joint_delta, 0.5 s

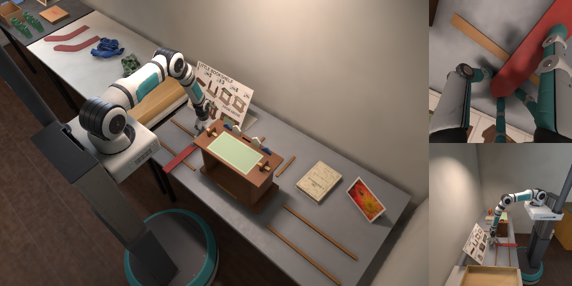R joints -13 89 74 0 17 -59, 560 112 21, 0 0 -100, 32 95 0, 60, tips 0 -38 147, 108 -35 133, 22 31 147, -22 31 147, -113 -37 129. Torso joints 972. Base. Camera -127 -747 1365, 39 46 -79, 67 -73 -9

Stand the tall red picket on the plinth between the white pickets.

R500500501500499500468t500512500i504499496m493489500r506490500l500501500 B500500500
